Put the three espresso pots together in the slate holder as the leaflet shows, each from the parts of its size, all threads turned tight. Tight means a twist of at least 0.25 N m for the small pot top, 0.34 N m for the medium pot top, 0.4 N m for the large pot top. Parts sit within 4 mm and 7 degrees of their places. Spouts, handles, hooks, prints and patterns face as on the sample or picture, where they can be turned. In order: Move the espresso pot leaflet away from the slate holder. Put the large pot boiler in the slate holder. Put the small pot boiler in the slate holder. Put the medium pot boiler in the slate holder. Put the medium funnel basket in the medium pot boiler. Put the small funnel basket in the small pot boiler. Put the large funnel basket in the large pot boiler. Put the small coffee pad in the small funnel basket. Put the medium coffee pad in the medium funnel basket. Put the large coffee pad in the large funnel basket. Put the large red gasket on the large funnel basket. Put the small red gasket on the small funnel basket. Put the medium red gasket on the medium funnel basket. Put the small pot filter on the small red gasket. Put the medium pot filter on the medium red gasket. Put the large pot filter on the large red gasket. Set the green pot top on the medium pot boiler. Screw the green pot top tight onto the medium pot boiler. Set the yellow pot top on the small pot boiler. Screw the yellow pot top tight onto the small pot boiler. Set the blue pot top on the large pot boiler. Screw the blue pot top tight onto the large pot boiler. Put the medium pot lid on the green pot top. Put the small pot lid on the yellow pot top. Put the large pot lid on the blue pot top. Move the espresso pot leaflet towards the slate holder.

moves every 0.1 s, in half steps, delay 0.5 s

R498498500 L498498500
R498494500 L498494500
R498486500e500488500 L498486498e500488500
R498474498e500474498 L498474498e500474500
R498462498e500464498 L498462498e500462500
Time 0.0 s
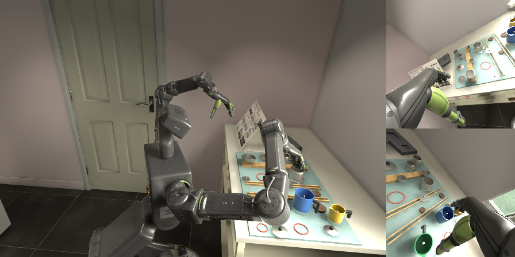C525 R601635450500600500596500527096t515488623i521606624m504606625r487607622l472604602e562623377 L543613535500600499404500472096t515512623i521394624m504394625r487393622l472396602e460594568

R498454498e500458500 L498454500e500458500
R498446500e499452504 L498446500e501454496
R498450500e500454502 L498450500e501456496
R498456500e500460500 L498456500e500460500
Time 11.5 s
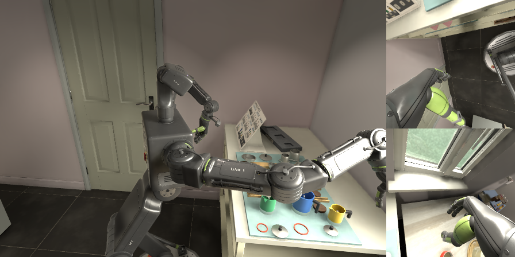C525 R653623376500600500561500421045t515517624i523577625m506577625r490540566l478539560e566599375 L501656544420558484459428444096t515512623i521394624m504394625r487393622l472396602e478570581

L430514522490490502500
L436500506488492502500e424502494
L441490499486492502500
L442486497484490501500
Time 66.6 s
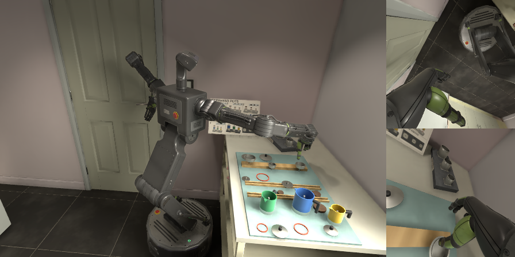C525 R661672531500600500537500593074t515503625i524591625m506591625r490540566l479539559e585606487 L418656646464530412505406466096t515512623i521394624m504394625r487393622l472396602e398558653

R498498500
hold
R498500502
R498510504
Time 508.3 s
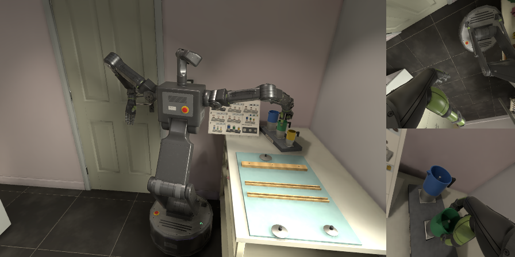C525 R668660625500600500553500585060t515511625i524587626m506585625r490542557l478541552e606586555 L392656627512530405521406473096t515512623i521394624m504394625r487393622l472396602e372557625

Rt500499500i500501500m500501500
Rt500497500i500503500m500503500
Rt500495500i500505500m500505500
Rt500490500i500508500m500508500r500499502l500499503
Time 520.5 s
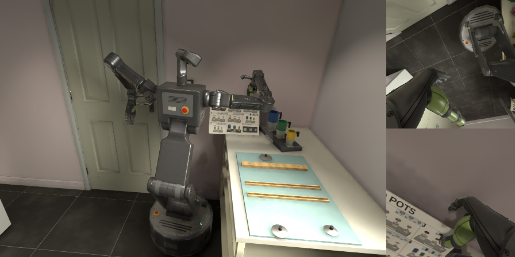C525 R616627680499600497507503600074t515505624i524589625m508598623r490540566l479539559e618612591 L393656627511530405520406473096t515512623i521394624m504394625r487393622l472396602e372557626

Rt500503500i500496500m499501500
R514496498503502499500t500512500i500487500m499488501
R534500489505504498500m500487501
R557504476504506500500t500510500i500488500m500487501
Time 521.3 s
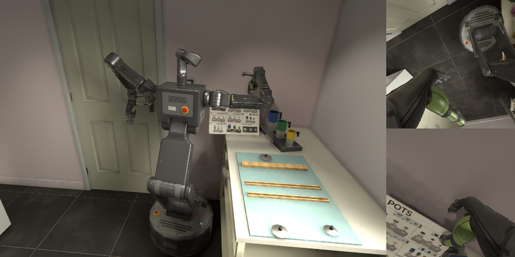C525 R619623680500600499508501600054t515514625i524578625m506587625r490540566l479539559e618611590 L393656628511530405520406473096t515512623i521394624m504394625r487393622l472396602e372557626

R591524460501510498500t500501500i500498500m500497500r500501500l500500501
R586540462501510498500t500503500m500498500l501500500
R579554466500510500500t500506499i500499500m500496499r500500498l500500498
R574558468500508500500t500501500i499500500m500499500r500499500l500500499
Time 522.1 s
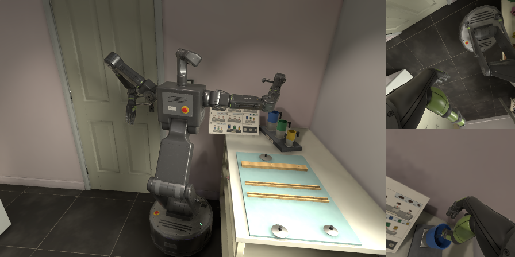C525 R658634662499600500523500597030t515524624i524569625m506570625r490541566l479539559e617608578 L393656628511530405520406473096t515512623i521394624m504394625r487393622l472396602e372557626

R503502497
hold
hold
R497498501
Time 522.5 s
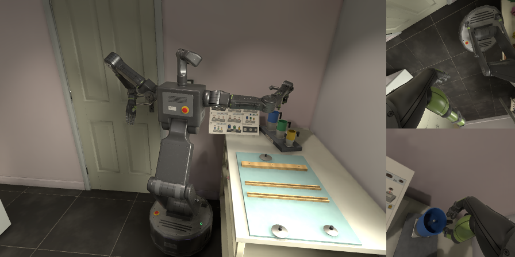C525 R670644657500600500527500596029t515526624i524569625m506569625r490540566l479539559e617609578 L393656628511530405520406473096t515512623i521394624m504394625r487393622l472396602e372557626

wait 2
R497498503
hold
R497496501
hold
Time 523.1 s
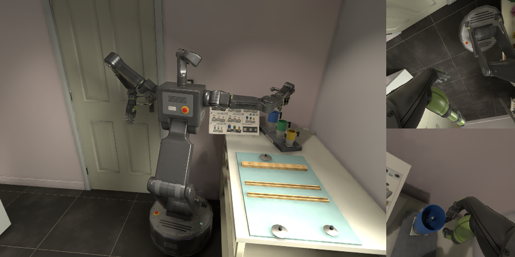C525 R671645657500600500527500596029t515525624i524569625m506569625r490540566l478539559e617609578 L393656628511530405520406473096t515512623i521394624m504394625r487393622l472396602e372557626

hold
B499500499
B497500493
B493499484
B488498474
B484497465
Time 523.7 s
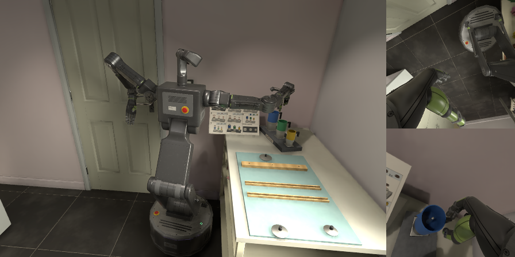C525 R670645657500600500527500596029t515525624i524569625m506569625r490540566l478539559e617609579 L393656628511530405520406473096t515512623i521394624m504394625r487393622l472396602e372557626

B480497457
B476497450
B472497442
B470497436
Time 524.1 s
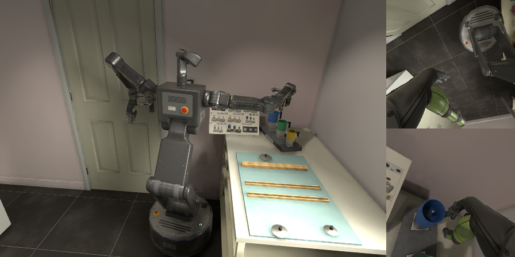C525 R672645646500600500531500595029t515525624i524569625m506569625r490540566l478539559e616609570 L394656630507529405519406472096t515512623i521394624m504394625r487393622l472396602e373557628

B468497431
B466497427
B464497423
B463497421
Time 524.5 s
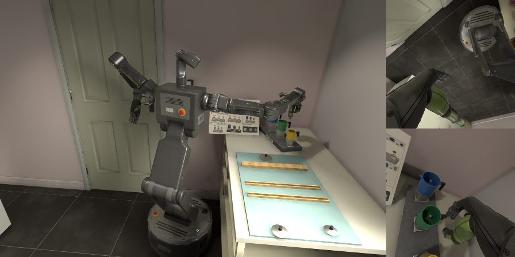C525 R676645606500600500545500589029t515525624i524569625m506569625r490540566l478539559e609609539 L398656632492530405515406469096t515512623i521394624m504394625r487393622l472396602e377557634

B463497420
B463496420
B464496422
B465497424
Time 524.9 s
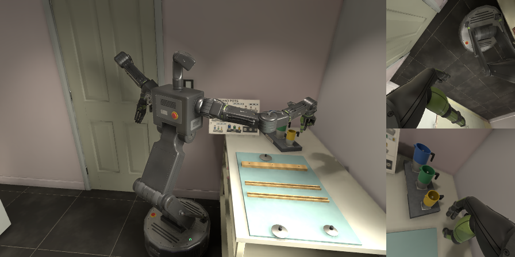C525 R670645548500600500564500577029t515525624i524569625m506569625r490540566l478539559e590609498 L405656635471530409508406467096t515512623i521394624m504394625r487393622l472396602e385557642

B466497428
B469497432
B472497438
B474497445
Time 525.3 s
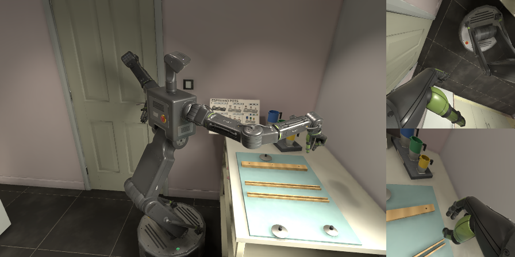C525 R649644488500600500581500559029t515525624i524569625m506569625r490540566l478539559e559609459 L413656637450530419499406466096t515512623i521394624m504394625r487393622l472396602e396557648

B477497452
B481498460
B486498468
B490498478
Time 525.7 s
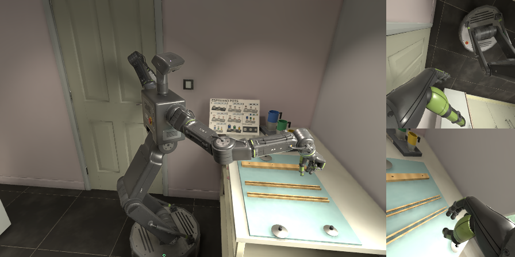C525 R620644442500600501591500540029t515525624i524569625m506569625r490540566l478539559e526609433 L420656637434530431492406467096t515512623i521394624m504394625r487393622l472396602e406557652

B494499487
hold
hold
R502512503 B500500500
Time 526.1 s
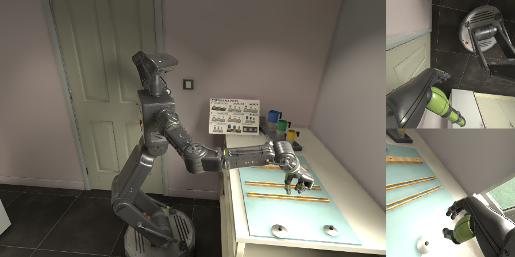C525 R597644417500600501596499528029t515525624i524569625m506569625r490540566l478539559e503609420 L424656636426530440488406468096t515512623i521394624m504394625r487393622l472396602e412557653

R501530502
R497550499
R497564499
R499578503
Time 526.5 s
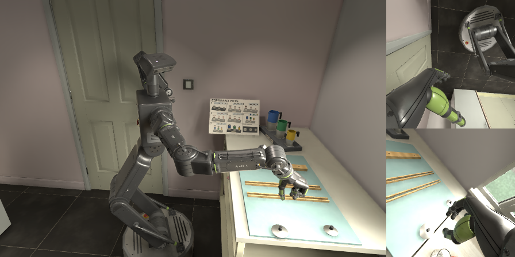C525 R593644413500600500596500526029t515525624i524569625m506569625r490540566l478539559e499609418 L425656636424530442487406469096t515512623i521394624m504394625r487393622l472396602e413557653

R501582504
R499580503
R498570501
R498550501
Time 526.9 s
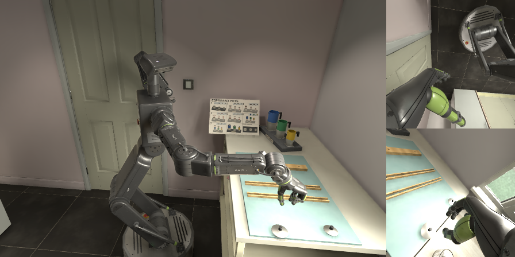C525 R593655413500600500597500526029t515525624i524569625m506569625r490540566l478539559e497610418 L425656636424530442487406469096t515512623i521394624m504394625r487393622l472396602e413557653

R498530501
R499514503
hold
hold
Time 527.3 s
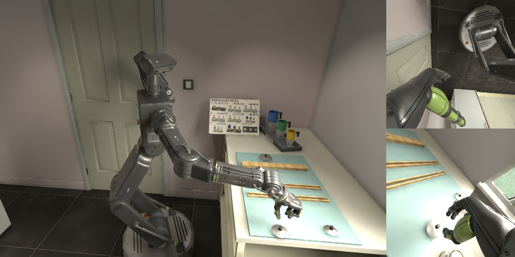C525 R593673413500600500596500526029t515525624i524569625m506569625r490540566l478539559e498613418 L426656636424530442487406469096t515512623i521394624m504394625r487393622l472396602e413557653

hold
hold
hold
R499496498
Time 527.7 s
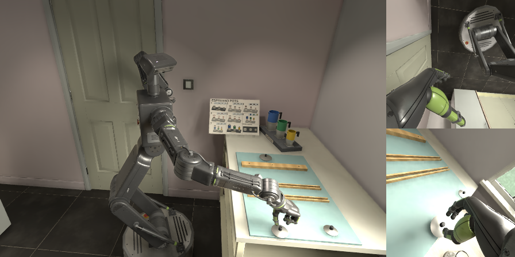C525 R593677413500600500596500526029t515525624i524569625m506569625r490540566l478539559e499614419 L425656636424530442487406469096t515512623i521394624m504394625r487393622l472396602e413557653

hold
R498496501
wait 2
R498512501
R498524501
R498528501t500504500i499498500m500498500r500500499
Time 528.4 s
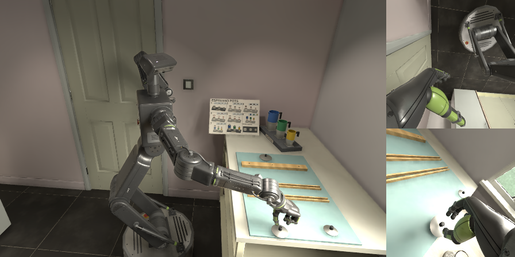C525 R593677413500600500596500526029t515525624i524569625m506569625r490540566l478539559e499614419 L425656636424530442487406469096t515512623i521394624m504394625r487393622l472396602e413557653

R500524500i500496500m500496500r499500500
R501522502t500504500i500496500m500496500
R499520503t500503500i500496500m500496500r500500501
R498512501t500503500i500496500m500496500
Rt500503500i500495500m500496500
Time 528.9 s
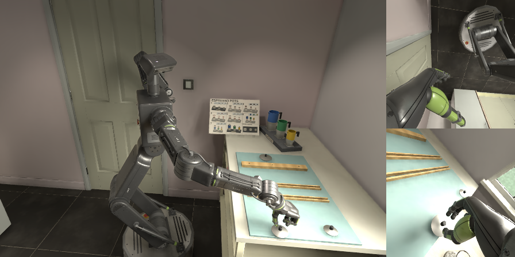C525 R593680413500600500596500526029t515525624i524568625m506568625r490540566l478539559e499616419 L425656636424530442487406469096t515512623i521394624m504394625r487393622l472396602e413557653

Rt500503500i500495500m500496500
Rt500503500i500495500m500496500
Rt500503500i500496500m500496500
Rt499500500i500499500m500501500
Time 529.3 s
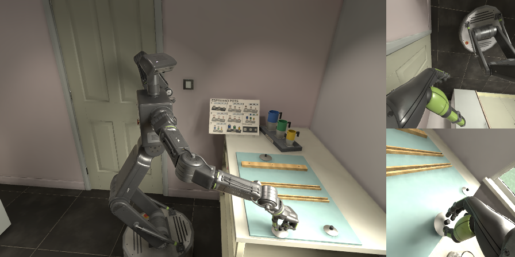C525 R593686413500600500596500526019t515530624i524564625m506563625r490540566l478539559e500618420 L425656636424530442487406469096t515512623i521394624m504394625r487393622l472396602e413557653

Rt500505499i499498499m500499499r500500499
Rt501510497i499495498m500497498r500500497l501500497
Rt501513496i499494498m499494498
R499500503i499494498r500500497
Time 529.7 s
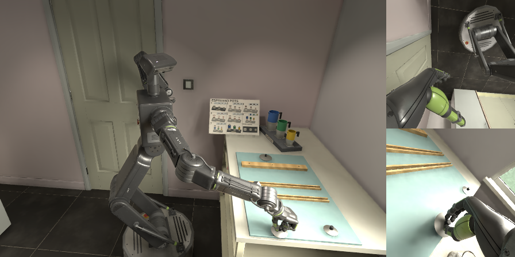C525 R593686413500600500596500526011t515533624i524558626m506558625r490540566l478539559e500618420 L425656636424530442487406469096t515512623i521394624m504394625r487393622l472396602e413557653

Rt501512496i498492497r500500497l501501497
Rr500500497
Rt502512496r500500497l500500498
Rr500500497l500500498
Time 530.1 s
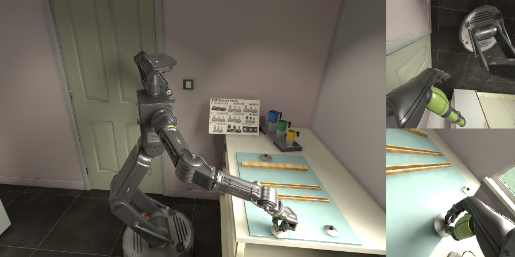C525 R593686413500600500596500526007t515535624i524557625m506556624r490540564l479539558e500618420 L425656636424530442487406469096t515512623i521394624m504394625r487393622l472396602e413557653

R499490503
R502472506498502501500
R511454519500504500500r500501498l500501498
R521448544500508500500
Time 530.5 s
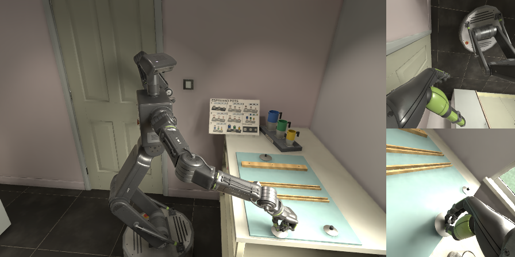C525 R593686413500600500596500526005t514536624i524557625m505554624r490540561l479540555e500618420 L425656636424530442487406469096t515512623i521394624m504394625r487393622l472396602e413557653

R531450566500512500500
R538456583500514500500i498491497r499501499l500501499
R542460593500516500500
R543460594500518500500
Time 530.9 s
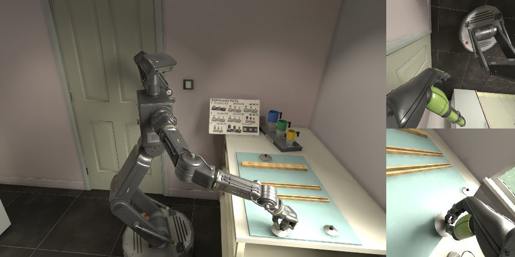C525 R593682414500600500597500525005t515536624i524557625m505555624r490540558l479540553e499616419 L426656636424530442487406469096t515512623i521394624m504394625r487393622l472396602e413557653

R544460593500518500500r500502500
R543460592500516500500e553512534
R542462593500516500500e557512541
R542460593500518500500
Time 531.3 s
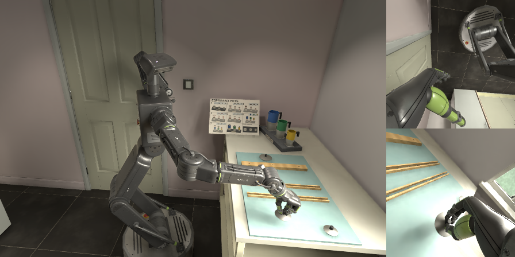C525 R601672429500600500599500516005t515536624i523557625m505555624r490541556l478541551e504617421 L425656636424530442487406469096t515512623i521394624m504394625r487393622l472396602e413557653

R542462593500518500500
R542460593500516500500
R542462593500516500500
R542462593500518500500
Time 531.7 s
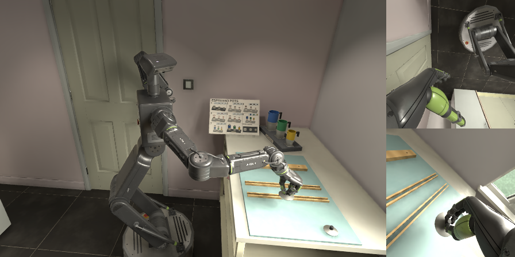C525 R611664449500600500600500503005t515536624i523557625m505555624r490543556l478542551e515621429 L426656636424530442487406469096t515512623i521394624m504394625r487393622l472396602e413557653

R539462589500516500500
R539464585500514500500
R531470571499514498500
R521476551499510498500
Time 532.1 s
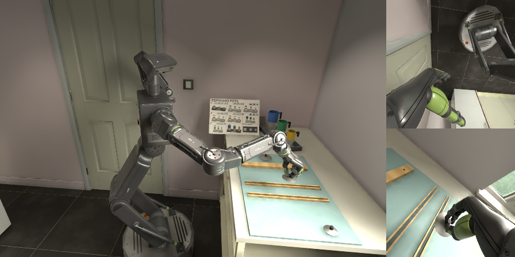C525 R620656470500600500600500490005t515536624i523557625m505555624r490543556l478542551e530622443 L426656636424530442487406469096t515512623i521394624m504394625r487393622l472396602e413557653

R512486528
R504494509500502500500t501511497r500500499
hold
hold
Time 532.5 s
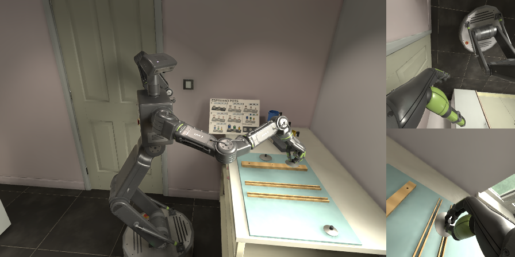C525 R630648489499600500598501478005t515536624i523557625m505555624r490543556l478542551e541619461 L426656637424530442487406469096t515512623i521394624m504394625r487393622l472396602e413557653

hold
hold
hold
R497498495
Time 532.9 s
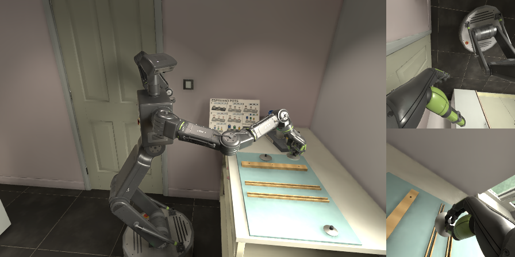C525 R632646495499600499597500474005t514536624i523557625m505555624r490543556l478542551e543618466 L426656637424530442487406469096t515512623i521394624m504394625r487393622l472396602e413557653

hold
hold
hold
B502500503
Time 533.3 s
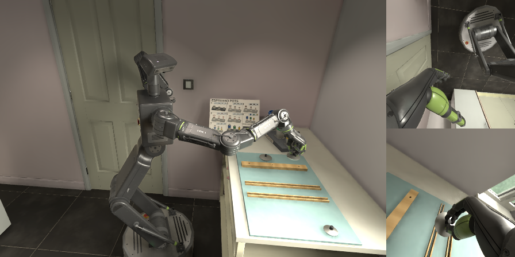C525 R632646495500600499597500474005t514536624i523557625m505555624r490543556l478542550e543618466 L426656637424530442487406469096t515512623i521394624m504394625r487393622l472396602e413557653

B509502513
B518504528
R503500505 B527506542
B534507554
B540509563
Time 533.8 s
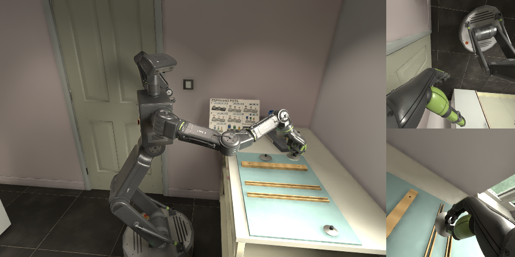C525 R632646494500600500597500474005t514536624i523557625m505555624r490543556l478542550e543618466 L426656637424530442487406469096t515512623i521394624m504394625r487393622l472396602e413557653

B544511569
B546511571
B545511570
B542510567
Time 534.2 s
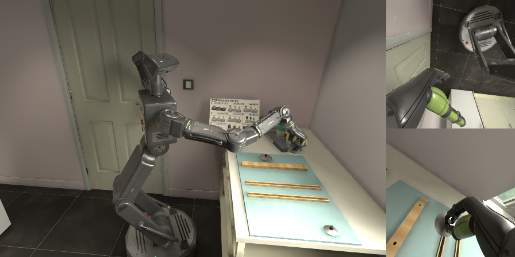C525 R643646516500600500599500484005t514536624i523557625m505555624r490543556l478542550e561618484 L424656638430530435490406467096t515512623i521394624m504394625r487393622l472396602e410557654

B538509560
B532507551
B524506539
B516504525
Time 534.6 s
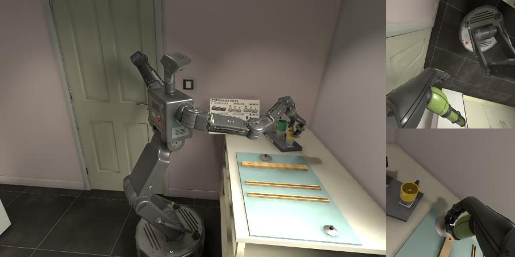C525 R662647570500600499600500505005t514536624i523557625m505555624r490543556l478542550e589618521 L422656642446530421498406466096t515512623i521394624m504394625r487393622l472396602e404557654

B507501511
R497496494502500500500
hold
hold
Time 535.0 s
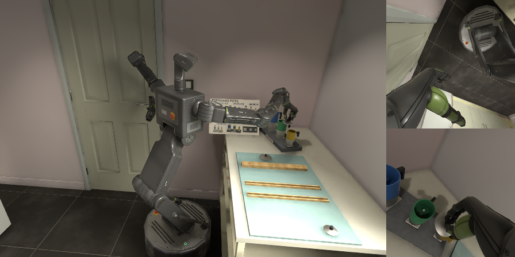C525 R668646616500600499597500523005t514536624i523557625m505555624r490543556l478542550e603618551 L419656646460530413503406467096t515512623i521394624m504394625r487393622l472396602e400557653

hold
hold
hold
hold
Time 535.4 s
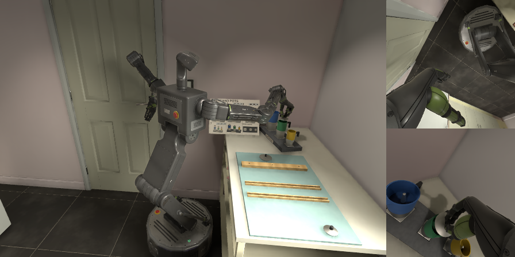C525 R668646624500600500597500526005t514536624i523557625m505555624r490543556l478542550e605618554 L418656645463530412504406466096t515512623i521394624m504394625r487393622l472396602e399557653

hold
hold
R498506502
R497514506
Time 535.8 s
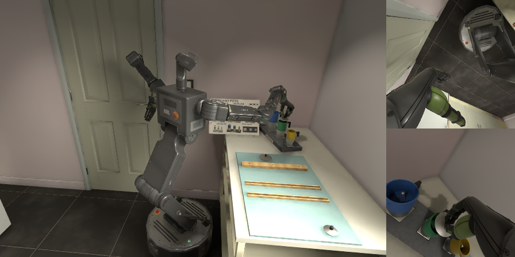C525 R668646624500600500597500526005t514536624i523557625m505555624r490543556l478542550e605618555 L418656646463530412504406467096t515512623i521394624m504394625r487393622l472396602e399557653

R497518506
R498516500
R498514498
R500512496
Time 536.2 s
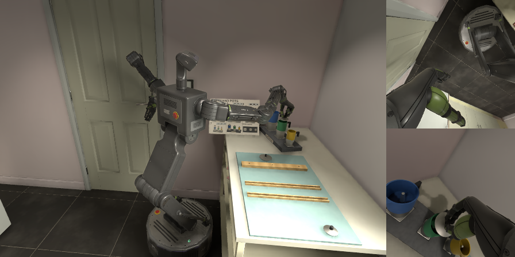C525 R668646624500600500597500526005t514536624i523557625m505555624r490543556l478542550e605618555 L418656645463530412504406466096t515512623i521394624m504394625r487393622l472396602e399557653

hold
hold
hold
R498500498t501506498i499495498m500498499
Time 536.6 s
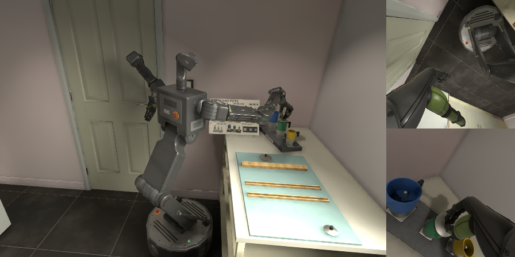C525 R668650625500600499597500526005t514536624i523557625m505555624r490543556l478542550e604620555 L418656646463530412504406467096t515512623i521394624m504394625r487393622l472396602e399557653

Rt500501500i500500501m500499500
Rt500498500i500502500m500502500
Rt500496500i500505500m500505500
Rt501494500i500507499m500508500r500499502l500499501
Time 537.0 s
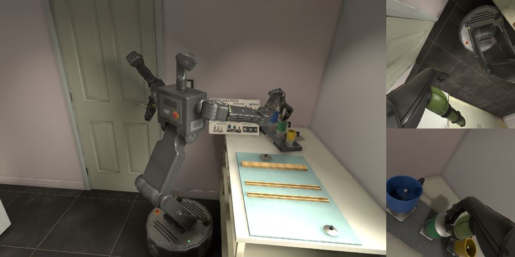C525 R668652625500600500597500526005t514536624i523557625m505555624r490543556l478542550e604620555 L418656645463530412504406466096t515512623i521394624m504394625r487393622l472396602e399557653

Ri500507500m500508501r500497503l501498505
Rm501505501r500498506l500499504
Ri500501500r500499504l501498504
R500494498t500497500i500502500m501503500l500499504
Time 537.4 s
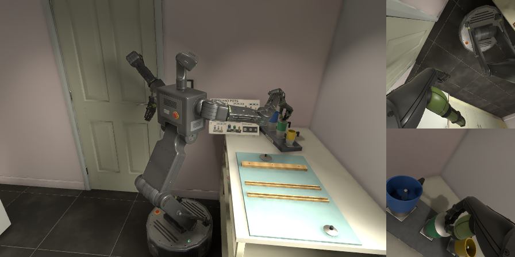C525 R668652625500600500597500526008t514534624i523558626m505556624r490543556l478542550e604620555 L418656645463530412504406466096t515512623i521394624m504394625r487393622l472396602e399557653

R500492498r500500502l501499504
R498482498r500500502l500501503
R498468496r500500502l500500502
R499456484502502500500t501498500i500501500m500502500r500500502
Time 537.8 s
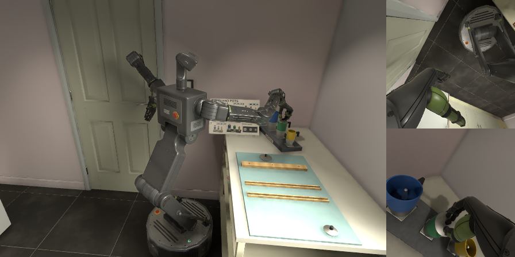C525 R668652625500600500597500526021t515529624i523566625m506564625r490540560l478540555e604621555 L418656645463530412504406466096t515512623i521394624m504394625r487393622l472396602e399557653

R501452464500506500500r500500502
R501464438500510500500i500501500r500500502
R501482416500514500500
R502496402500518500500
